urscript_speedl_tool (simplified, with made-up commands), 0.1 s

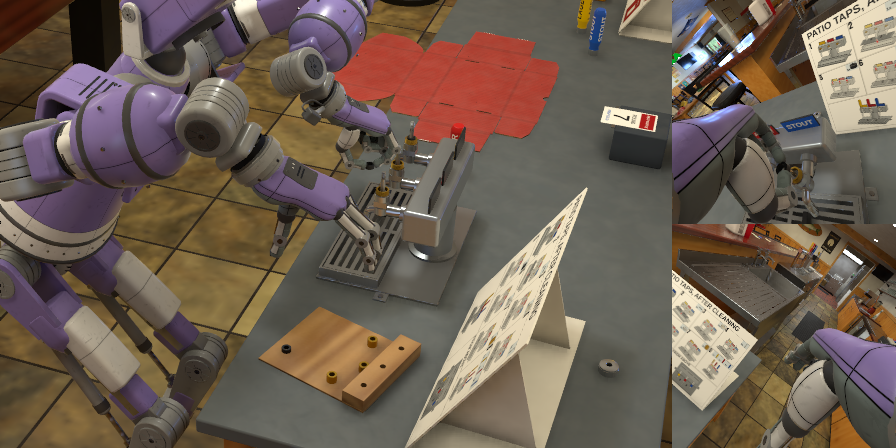R 17 787 1100, 13 99 3, 98 -12 -17, 96, tips 15 -12 123, 21 106 124, 4 106 125, -13 107 122. L 97 985 1618, 11 99 3, -97 11 -21, 4, tips 17 -33 106, 19 -59 108, 7 -44 65, -10 -42 58. Base. Camera 1212, 2 56 83, 100 -4 0

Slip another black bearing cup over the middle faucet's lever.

right: speedl(in_tool([0.000, 0.000, 0.000, 0.00, 0.00, 0.00]), a=5)
right: rq_move(0)
right: set_thumb([0.000, 0.000, 0.000])
right: set_index([0.000, 0.000, 0.000])
right: set_middle([0.000, 0.000, 0.000])
right: set_ring([0.000, 0.000, 0.000])
left: speedl(in_tool([-0.132, -0.173, -0.013, -0.03, -0.16, -1.50]), a=5)
left: rq_move(255)
left: set_thumb([0.000, 0.000, 0.000])
left: set_index([0.000, 0.000, 0.000])
left: set_middle([0.000, 0.000, 0.000])
left: set_ring([0.000, 0.000, 0.000])
set_base([0.000, 0.000, 0.00])
